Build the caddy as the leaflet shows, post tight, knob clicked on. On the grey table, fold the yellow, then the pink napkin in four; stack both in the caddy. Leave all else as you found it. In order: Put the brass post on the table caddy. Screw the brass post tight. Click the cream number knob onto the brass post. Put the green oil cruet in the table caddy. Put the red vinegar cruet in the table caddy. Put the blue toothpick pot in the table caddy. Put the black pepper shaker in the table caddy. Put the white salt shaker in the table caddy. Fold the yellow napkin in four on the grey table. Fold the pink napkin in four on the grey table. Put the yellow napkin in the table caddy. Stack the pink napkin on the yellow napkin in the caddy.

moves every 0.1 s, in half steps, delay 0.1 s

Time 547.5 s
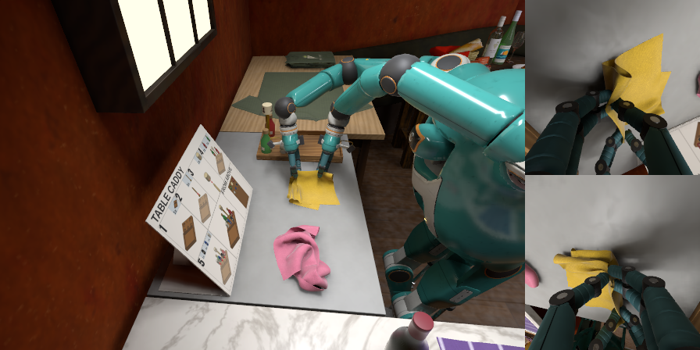C538 R520669470514594470516528595000t500488645i512502645m488503647e575599528 L542668467473593475468467411000t500505646i512493646m488494648e575574423

R501514527493502502500 L508518531e514564515
R500514518494502500500 L513518527497504500500e500570500
R498508517 L507512519496500502500e489580491
R496504510497500500500 L499508507e492556491
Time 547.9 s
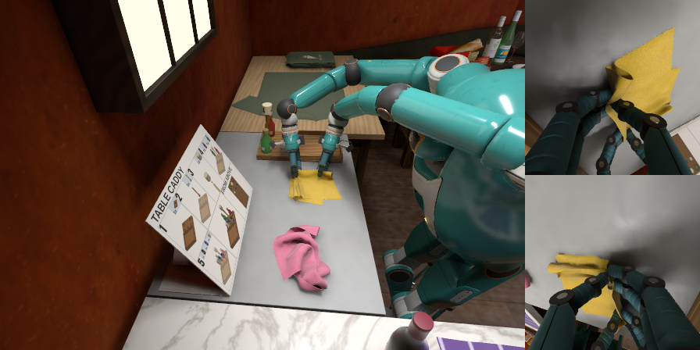C538 R521673475513593465517532593000t500488645i512502645m488503647e578601530 L543672473471592472468463413000t500505646i512493646m488494648e576586425

hold
L500500500
hold
hold
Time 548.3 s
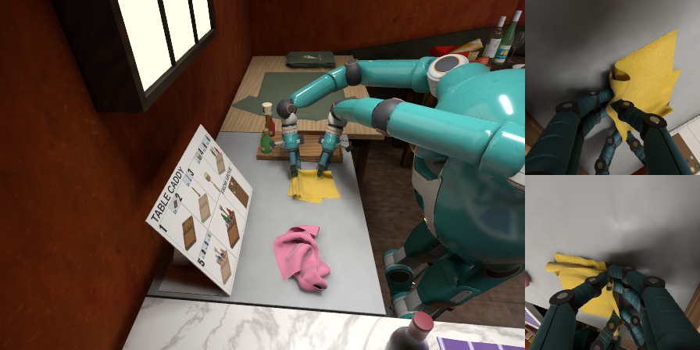C538 R521673477513593464517534593000t500488645i512502645m488503647e578601531 L543673474471591470469462413000t500505646i512493646m488494648e575593423

Rt500515493m500487494 Lt500483491
Rt500510495i500497498m500493496 Lt500490494i500505497m500509495
Rt500501498i500507500m500505498 Lt500503497i500497499m500498497
Rt500495500i500514502m500513500 Lt500511499i500491501m500490499
Rt500493501i500515502m500513500 L500500500500498500500t500513500i500490501m500489500
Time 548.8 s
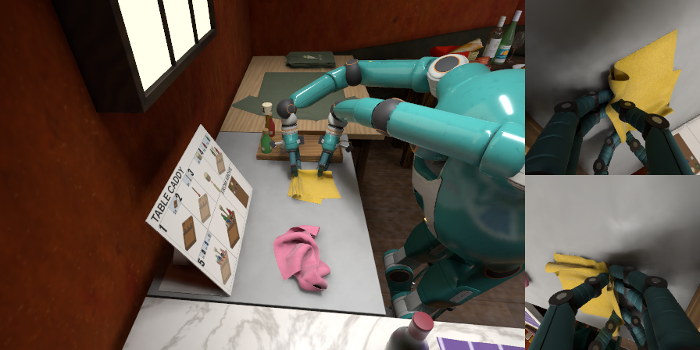C538 R521673477513593464517534593000t500488644i512505645m488506646e578601531 L543673474471591470469462413000t500507645i512492645m488493646e575593423

Ri500510501
Rt500497500i500504500m500504500 Lt500504500m500496500
Li500496501
hold
Ri500501501
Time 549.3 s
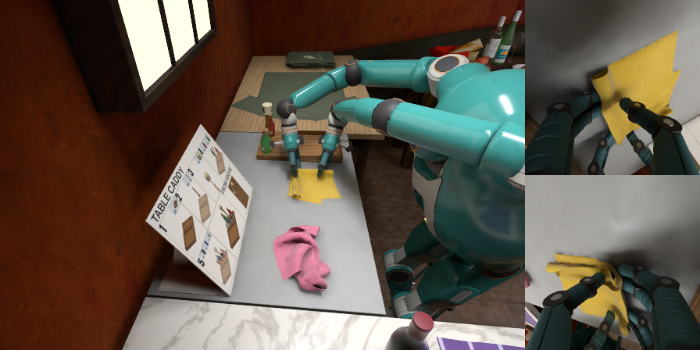C538 R521673476513593464517533593018t500481645i512516646m488517647e578601531 L543673474471591470470462413018t500518645i512484646m488483647e576593424

Li500496501
Ri500502501
R502498504 L500498503i500496501
R501490517 L502482507i500496501
R502478528503500500500 L505466510503502497500i500496501
R500464524511500502500i500499500 L507462498511504494500i500500501
R499458513520498501500 L509466484518506489500i500502500
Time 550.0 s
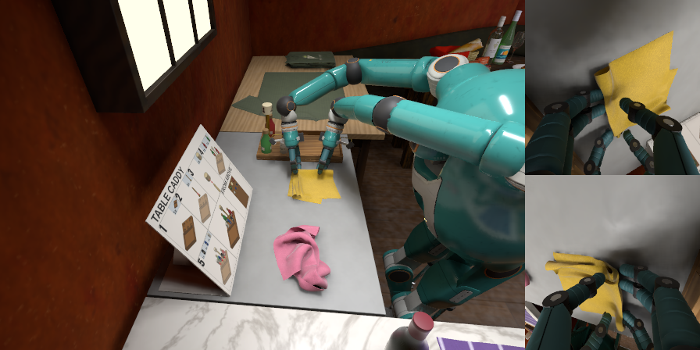C538 R521670481512593466517532593019t500481645i512518647m488517647e580598533 L544668475472592472469464412020t500518645i512480647m488483647e572586422

R499452502528494501500 L509464474523508483500
R495448496534494500500t500499500i500501499m500501500 L512464471528510480500t500501500i500500499m500499500
R495448493534490500500t500491501i500509500m500509500 L510464467528512480500t500509500i500492499m500491500
R500456494527486502500t500492500i500509500 L509466463525516480500i500492500
